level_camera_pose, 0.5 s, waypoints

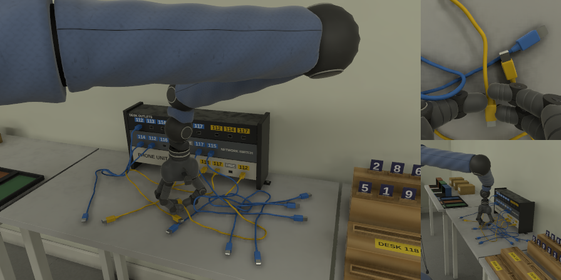R -113 604 902, -5 100 6, -95 -3 -32, 4, tips 0 -16 157, 15 5 159, -15 16 160. Base. Camera 624, -1 39 92, 100 4 0
R472651476495600506405497468004t500500500i500500500m500500500 B500500500

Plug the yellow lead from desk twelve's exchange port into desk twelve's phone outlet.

R473644478495600506405497468000t500515492i500488494m500485493
